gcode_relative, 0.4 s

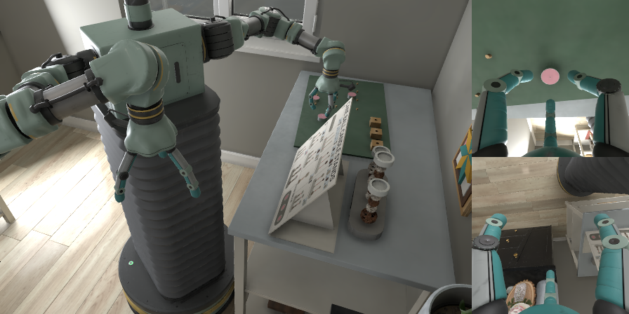R 424 -158 370, 0 0 -100, 0 100 0, 142, tips 0 -82 147, 71 41 147, -71 41 147. L 110 683 66, 0 0 -100, 90 -44 0, 64, tips 0 40 147, 35 -20 147, -35 -20 147. Base. Camera 932 -322 857, -63 43 -65, 57 82 0

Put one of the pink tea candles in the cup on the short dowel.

T1 G91 G1 X0.1 Y0.0 Z0.0
T2 G91 G1 X-0.1 Y-0.1 Z-11.9 A0.0 B0.0 C0.0 S58.1
T2 M100 (thumb) 0.0 -4.5 0.0
T2 M100 (index) -3.9 1.4 0.0
T2 M100 (middle) 5.1 1.8 0.1
